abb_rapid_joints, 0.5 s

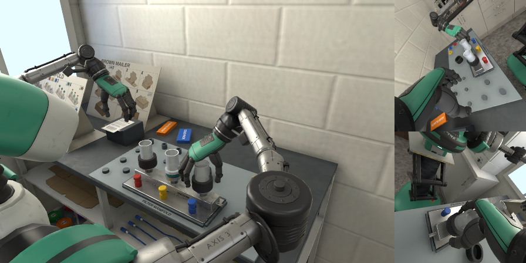R joints 104 28 -88 71 130 -95 -89, 499 -66 94, 0 1 -100, -71 71 1, 68, tips 15 5 125, 21 89 126, 4 88 126, -12 88 122, -28 91 109. L joints 126 61 -104 75 133 -86 -63, 531 316 187, 1 1 -100, -20 98 0, 70, tips 15 -4 125, 21 -89 125, 4 -90 126, -13 -90 122, -27 -90 109. Torso joints 219. Base. Camera -6 -434 564, 71 54 -45, 59 -80 -2
T_ROB_R: MoveAbsJ [103.7,28.2,-88.3,71.1,130.3,-95.0,-88.6], vmax, fine, tool0;
T_ROB_R: g_MoveTo 68.1;
T_ROB_R: Set_thumb [15.3,5.3,124.6];
T_ROB_R: Set_index [20.8,88.6,125.7];
T_ROB_R: Set_middle [4.1,88.2,125.7];
T_ROB_R: Set_ring [-12.1,88.5,121.7];
T_ROB_R: Set_little [-27.8,90.6,108.7];
T_ROB_L: MoveAbsJ [126.2,61.2,-104.3,74.8,132.7,-85.9,-63.1], vmax, fine, tool0;
T_ROB_L: g_MoveTo 70.3;
T_ROB_L: Set_thumb [15.2,-4.0,124.6];
T_ROB_L: Set_index [20.8,-89.2,125.5];
T_ROB_L: Set_middle [3.8,-89.5,125.6];
T_ROB_L: Set_ring [-12.7,-89.7,121.8];
T_ROB_L: Set_little [-27.1,-90.3,108.8];
Set_torso [219.0];
Set_base [0.0,0.0,0.0];

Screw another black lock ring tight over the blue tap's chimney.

T_ROB_R: MoveAbsJ [104.2,26.1,-89.3,68.8,130.5,-97.9,-92.5], vmax, fine, tool0;
T_ROB_R: g_MoveTo 68.4;
T_ROB_R: Set_thumb [15.4,5.5,124.6];
T_ROB_R: Set_index [20.7,88.7,125.7];
T_ROB_R: Set_middle [4.1,88.3,125.7];
T_ROB_R: Set_ring [-12.1,88.6,121.7];
T_ROB_R: Set_little [-27.7,90.8,109.0];
T_ROB_L: MoveAbsJ [126.1,61.3,-104.3,74.8,132.8,-85.8,-63.2], vmax, fine, tool0;
T_ROB_L: g_MoveTo 69.7;
T_ROB_L: Set_thumb [15.5,-4.6,124.6];
T_ROB_L: Set_index [20.8,-89.9,125.4];
T_ROB_L: Set_middle [3.8,-89.7,125.6];
T_ROB_L: Set_ring [-12.7,-90.4,121.7];
T_ROB_L: Set_little [-27.2,-91.3,108.8];
Set_base [0.0,0.1,0.0];
